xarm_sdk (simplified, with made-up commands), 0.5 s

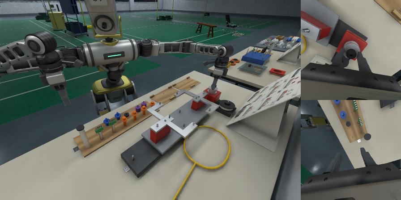R 330 -268 245, 0 0 -100, 100 9 0, 58. L 405 524 140, 0 -1 -100, -54 84 0, 40. Base. Camera 879 -180 559, -72 38 -58, 47 88 1
right.set_servo_cartesian([330.3, -268.1, 244.6, -179.8, -0.2, 95.0])
right.set_gripper_position(446)
left.set_servo_cartesian([405.3, 524.1, 139.9, -179.7, -0.2, -147.0])
left.set_gripper_position(308)
base.move(0.0, 0.0, 0.0)

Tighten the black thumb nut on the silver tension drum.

right.set_servo_cartesian([330.2, -268.1, 244.6, -179.8, -0.2, 95.0])
left.set_servo_cartesian([405.5, 524.1, 140.0, -179.9, -0.7, -84.5])
base.move(-0.1, 0.0, 0.0)
